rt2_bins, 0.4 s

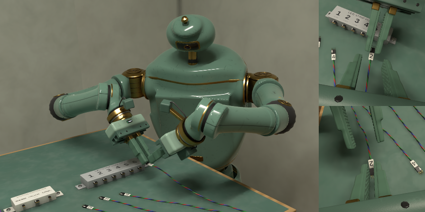R 629 -27 69, 31 64 -70, 90 -43 1, 9. L 650 17 90, -32 -70 -64, -91 41 0, 34. Camera 1483 314 483, -91 -31 -28, -32 95 -3

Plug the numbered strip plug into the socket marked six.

0 128 128 128 128 128 127 255 127 127 123 128 128 126 209
